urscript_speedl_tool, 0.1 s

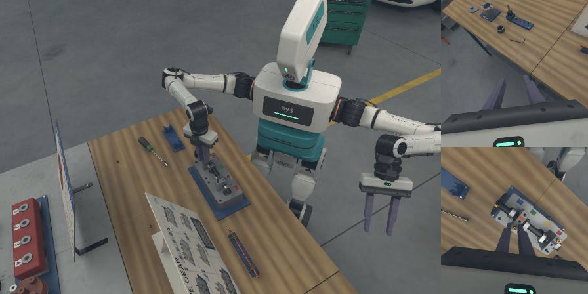R -112 894 762, 0 100 1, 84 0 -55, 18. L 440 833 409, -6 82 -57, -96 10 25, 50. Base. Camera 1025, -4 73 68, 100 5 0

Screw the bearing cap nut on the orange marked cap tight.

speedl(in_tool([0.000, 0.000, 0.000, 0.00, 0.00, 0.00]), a=5) # right
rq_move(219) # right
speedl(in_tool([0.000, 0.000, 0.000, 0.00, 0.00, 0.00]), a=5) # left
rq_move(156) # left
set_base([0.000, 0.000, 0.00])
